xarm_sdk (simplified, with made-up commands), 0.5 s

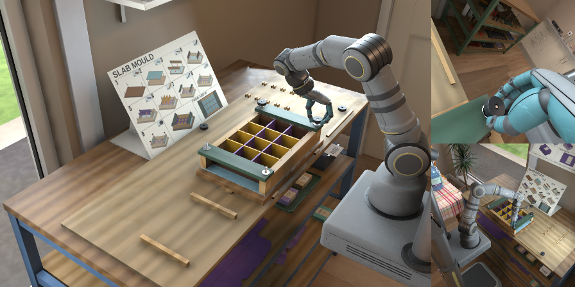R 361 -146 119, 0 -1 -100, -91 -42 0, 21, tips 12 22 104, 20 57 105, 6 54 105. Base. Camera -132 1048 879, 49 -67 -56, -81 -59 -1
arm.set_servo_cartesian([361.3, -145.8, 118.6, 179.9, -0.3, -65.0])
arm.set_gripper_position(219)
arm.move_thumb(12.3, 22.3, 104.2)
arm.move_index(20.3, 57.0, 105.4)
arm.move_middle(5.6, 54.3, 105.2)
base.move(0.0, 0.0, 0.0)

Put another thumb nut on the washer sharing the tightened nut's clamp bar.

arm.set_servo_cartesian([363.5, -144.3, 118.0, 179.9, 0.1, -101.7])
arm.set_gripper_position(61)
arm.move_thumb(13.8, 33.0, 101.6)
arm.move_index(19.0, 49.5, 103.6)
arm.move_middle(5.5, 51.8, 104.4)
